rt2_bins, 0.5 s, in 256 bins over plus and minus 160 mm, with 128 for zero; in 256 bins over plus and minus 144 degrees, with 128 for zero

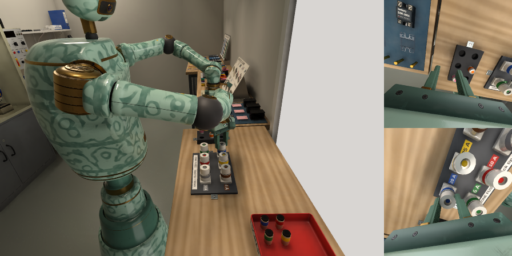R 470 -13 72, 0 0 -100, -92 -39 0, 34. L 504 229 132, 0 -1 -100, -21 -98 1, 38. Base. Camera 234 -763 563, 13 88 -46, 98 -18 -6

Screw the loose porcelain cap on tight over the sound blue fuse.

0 128 128 128 128 128 75 255 128 128 128 128 128 128 166 128 128 128
